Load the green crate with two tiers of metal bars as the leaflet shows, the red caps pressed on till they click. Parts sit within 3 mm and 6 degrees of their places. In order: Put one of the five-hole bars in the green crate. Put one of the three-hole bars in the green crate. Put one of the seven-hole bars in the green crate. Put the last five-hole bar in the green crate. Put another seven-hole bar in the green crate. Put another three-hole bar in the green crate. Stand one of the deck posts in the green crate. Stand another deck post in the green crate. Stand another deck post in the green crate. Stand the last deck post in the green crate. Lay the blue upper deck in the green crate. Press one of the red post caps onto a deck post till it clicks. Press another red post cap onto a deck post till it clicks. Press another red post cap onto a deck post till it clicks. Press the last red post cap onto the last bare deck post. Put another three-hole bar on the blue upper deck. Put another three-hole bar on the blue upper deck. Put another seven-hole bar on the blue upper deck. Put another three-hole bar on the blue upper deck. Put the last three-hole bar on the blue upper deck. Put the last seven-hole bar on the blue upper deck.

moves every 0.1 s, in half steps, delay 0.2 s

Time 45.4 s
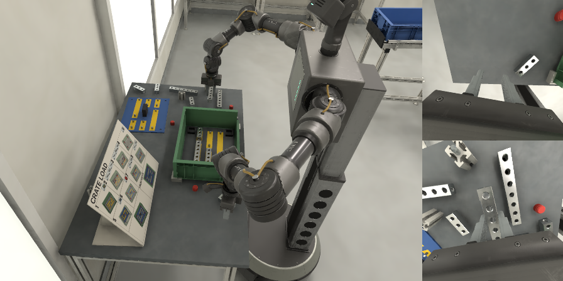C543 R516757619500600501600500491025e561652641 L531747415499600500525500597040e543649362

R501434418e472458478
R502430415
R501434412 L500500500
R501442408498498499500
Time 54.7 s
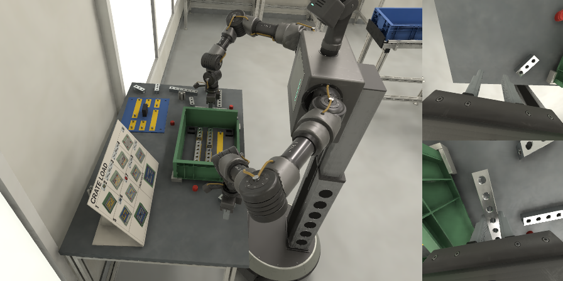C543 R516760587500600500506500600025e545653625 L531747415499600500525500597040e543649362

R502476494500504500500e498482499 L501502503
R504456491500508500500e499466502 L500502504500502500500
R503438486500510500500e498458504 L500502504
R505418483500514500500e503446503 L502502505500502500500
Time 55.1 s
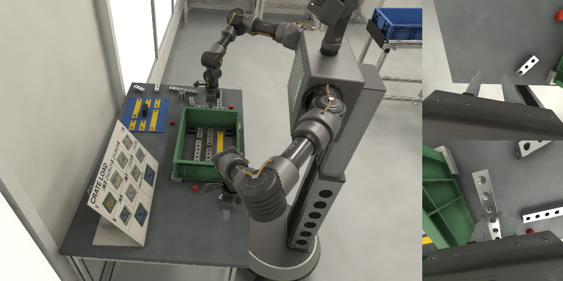C543 R517755586500600500509500600025e545649625 L531748415499600500525500597040e542649363

R506408479500518500500 L502502505500504500500
R505416476500520500500 L501504509500504500500
R509434473501522498500 L501508513500506500500
R509454467501526498500 L500508517500508500500
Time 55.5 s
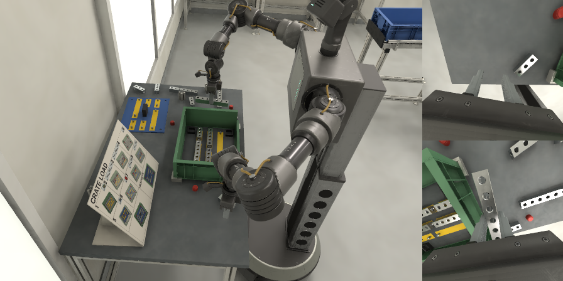C543 R518738581500600500521500598025e546638626 L532748417500600500527500596040e541650364

R509470463500532500500 L500508515500508500500
R509484456500536500500 L500508515500506500500
R510490454500538500500 L500508515500506500500
R513494453500538500500 L501508518500508500500
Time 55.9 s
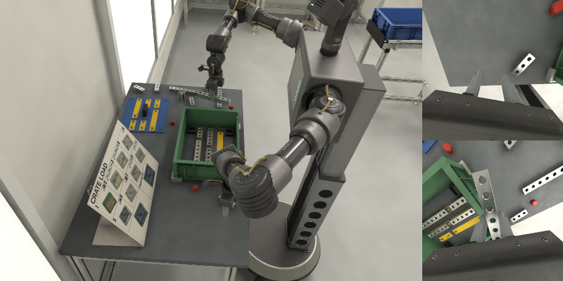C543 R519731574500600500543500590025e543634622 L532750420500600500533500595040e537652367

R513498453500538500500 L502510522500510500500
R511500451500538500500e475500460 L503512525500512500500
R511500451498538499500 L501512524500512500500
R513498453498538499500 L501512524500510500500
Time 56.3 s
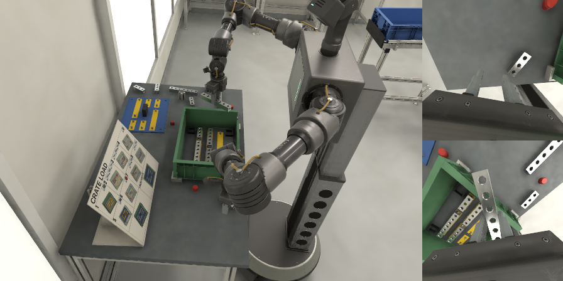C543 R522730563500600500566500575025e538635615 L532752424500600500539500592040e533654371

R513498453500538500500 L501512524500510500500
R513498453500538500500 L501512524500512500500
R513500453500538500500 L501512524500512500500e478506523
R513502451500538500500 L503512525500512500500e477506525
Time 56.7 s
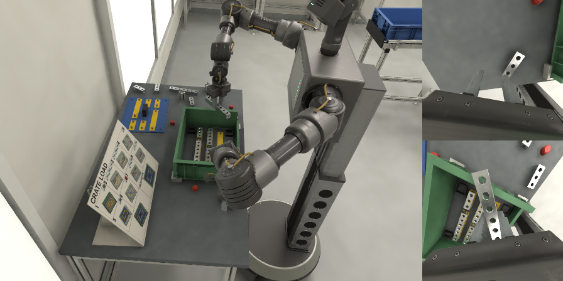C543 R524730554500600500585500553025e534636607 L532755429500600500546500589040e529656376

R511504453500538500500 L501512524500510500500
R511512453500538500500e482512454 L501512524500510500500
R512520455500536500500e483510452 L501512524500512500500
R511534461500532500500e485520457 L500510522500510500500
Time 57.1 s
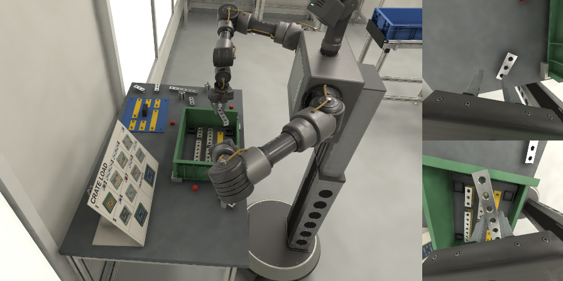C543 R526731545500600500595500531025e531638601 L532758434500600500552500585040e525657381

R509550467498528499500e489538463 L501508518500508500500
R508574469498526499500e491562468 L502506516500506500500
R507590473500524500500e494578463 L500506515500506500500
R507592477499518502500e498578467 L500508515500508500500
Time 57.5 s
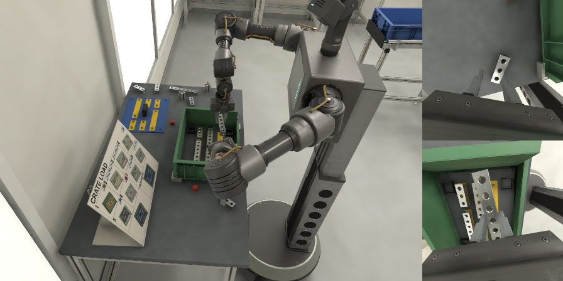C543 R528743536501600500600499506025e527647590 L532760439500600500559500581040e522660387

R506580485499512502500 L500508515500508500500
R504560491500508500500 L502504512
R502542496500504500500 L501502507500502500500
R501530498 L502502505
